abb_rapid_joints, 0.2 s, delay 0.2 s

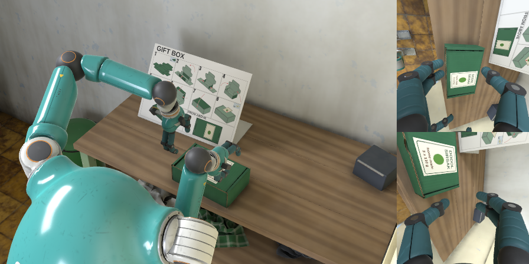R joints 52 -16 -7 142 -34 -115 -3, 482 -125 949, 77 -3 -64, 64 -4 77, 50, tips 0 -34 146, 12 33 146, -12 33 147. L joints 126 57 -85 114 90 -80 -97, 495 69 947, 28 -1 -96, 96 -4 28, 70, tips 0 44 146, 12 -44 147, -12 -43 147. Torso joints 397. Base. Camera -531 -625 2032, 65 39 -65, 52 -86 0
T_ROB_R: MoveAbsJ [52.3,-16.1,-7.4,141.5,-34.4,-114.9,-3.4], vmax, fine, tool0;
T_ROB_R: g_MoveTo 49.6;
T_ROB_R: Set_thumb [0.0,-34.1,145.6];
T_ROB_R: Set_index [11.5,32.5,146.5];
T_ROB_R: Set_middle [-11.5,32.7,146.9];
T_ROB_L: MoveAbsJ [126.3,57.2,-85.1,114.1,89.6,-79.6,-97.0], vmax, fine, tool0;
T_ROB_L: g_MoveTo 70.5;
T_ROB_L: Set_thumb [0.0,44.2,145.6];
T_ROB_L: Set_index [11.5,-43.5,146.7];
T_ROB_L: Set_middle [-11.5,-43.3,146.7];
Set_torso [396.9];
Set_base [0.0,0.0,0.0];

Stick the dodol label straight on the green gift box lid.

Stop;
